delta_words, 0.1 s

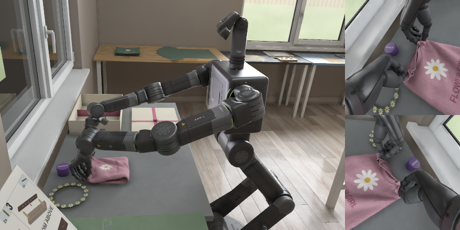R -344 772 1196, 25 97 4, -71 21 -67, 0, tips 18 44 122, 23 58 125, 4 56 125, -13 51 122, -28 53 110. L -322 773 1053, 26 97 4, 87 -22 -44, 0, tips 14 -49 120, 22 -52 125, 3 -54 125, -13 -48 122, -28 -50 109. Base. Camera 812, 2 41 91, 100 -5 0

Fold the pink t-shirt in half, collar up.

R right 0 tipaway 0 open 1t501522489i497484493m500493496r500500500l500500500 L left 1 tipaway 0t504483491i498515493m501507497r501500500l500499500 B500500500
